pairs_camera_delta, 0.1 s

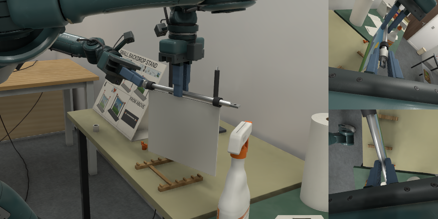R 39 -44 893, -2 95 30, 64 -22 73, 12. L -57 -68 971, 67 48 -57, -58 -15 -80, 19. Base. Camera 465, 2 -95 -31

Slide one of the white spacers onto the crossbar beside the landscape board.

R: position x=+0 y=-1 z=+0 grip=-11 | L: position x=+4 y=+1 z=-3 grip=-18 | base forward=+0 left=+0 turn_left=+0.0
